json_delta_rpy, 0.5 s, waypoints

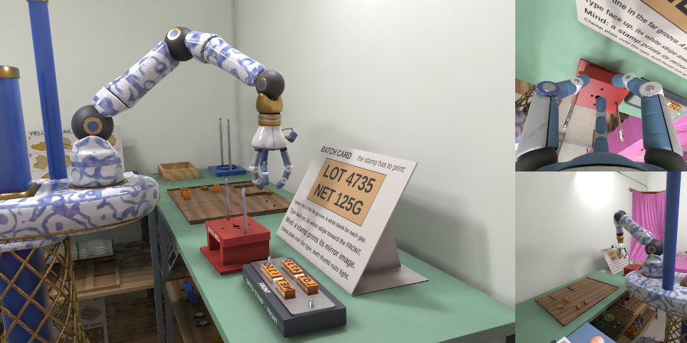R 483 -265 181, -5 0 -100, -9 -100 0, 39, tips 0 -28 147, 24 13 147, -23 13 147. Base. Camera 99 -1319 422, 31 93 -18, 95 -32 -3

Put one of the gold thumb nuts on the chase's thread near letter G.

{"arm": {"position": {"x": 0.1, "y": -0.6, "z": -0.1}, "rotation": {"roll": 0.2, "pitch": 0.0, "yaw": -0.3}, "grip": 0.29, "thumb": {"thumb_x": 0.0, "thumb_y": 0.0, "thumb_z": 0.2}, "index": {"index_x": 1.0, "index_y": 0.7, "index_z": 0.4}, "middle": {"middle_x": -1.1, "middle_y": 0.8, "middle_z": 0.4}}, "base": {"forward": -2.3, "left": 84.0, "turn_left": 0.2}}
